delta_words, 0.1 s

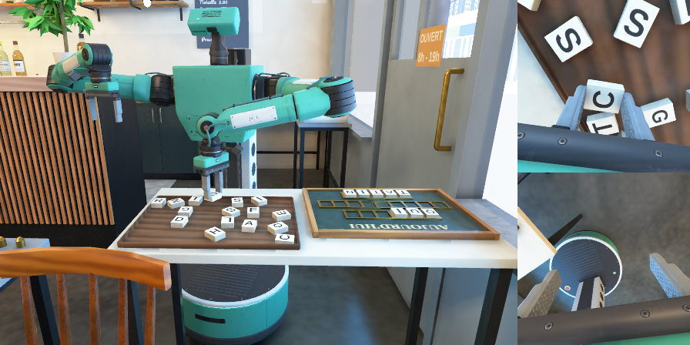R -534 175 1216, 0 100 0, -90 0 43, 110. L -143 378 1008, 0 100 -1, -56 -1 -83, 43. Base. Camera 429, 0 30 95, 100 1 0

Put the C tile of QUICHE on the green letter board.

R right 0 L right 21 up 13 near 4 cw 7 close 9 B500500500
